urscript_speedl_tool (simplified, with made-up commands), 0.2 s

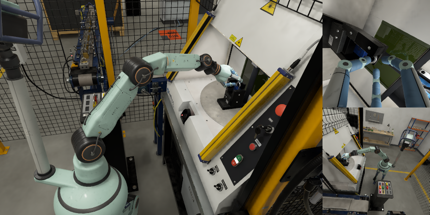R 421 630 988, 84 51 18, 50 -86 10, 30, tips 0 -23 146, 20 12 147, -20 11 147. Base. Camera 929, 1 64 77, 100 -2 0

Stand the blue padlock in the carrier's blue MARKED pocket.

speedl(in_tool([-0.001, 0.029, 0.079, 0.00, 0.00, 0.00]), a=5)
rq_move(203)
set_thumb([0.000, 0.000, 0.000])
set_index([0.000, 0.000, 0.000])
set_middle([0.000, 0.000, 0.000])
set_base([0.000, 0.000, 0.00])
